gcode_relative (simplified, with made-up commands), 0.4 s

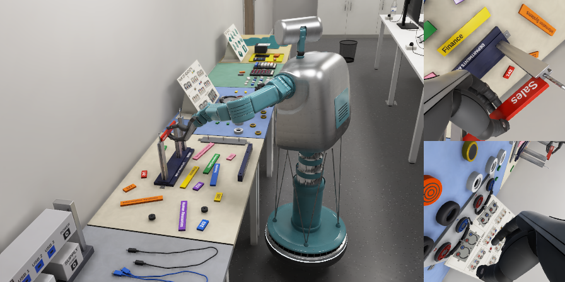R 549 -413 132, 93 -17 -32, 17 98 -1, 27, tips 15 17 124, 15 76 125, 7 44 74. L 487 525 218, 92 38 -1, 1 0 100, 22, tips 15 -26 124, 21 -62 125, 4 -63 125. Base. Camera -656 1661 1005, 55 -69 -47, -80 -59 -6

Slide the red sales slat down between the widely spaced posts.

T1 G91 G1 X0.0 Y0.0 Z0.0 A0.0 B0.0 C0.0 S27.0
T2 G91 G1 X0.1 Y0.2 Z-48.8 A0.0 B0.0 C0.0 S7.3
